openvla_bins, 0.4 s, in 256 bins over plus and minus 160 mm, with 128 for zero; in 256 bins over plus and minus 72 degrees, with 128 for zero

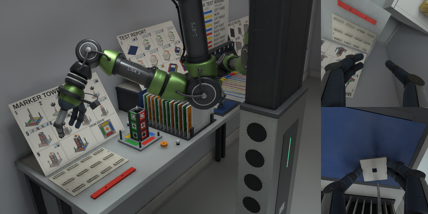R 271 -19 1644, 7 90 43, 90 13 -42, 54, tips 0 -36 145, 12 35 147, -12 35 147. L -281 63 973, -23 83 51, -34 42 -84, 49, tips 0 34 145, 12 -33 147, -12 -33 147. Base. Camera 715, -6 -90 -43

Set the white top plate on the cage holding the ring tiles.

128 125 127 128 128 128 79 128 128 128 128 128 128 128 128 128 128 128 128 128 128 128 100 128 128 128 128 128 128 128 128 128 128 128 128
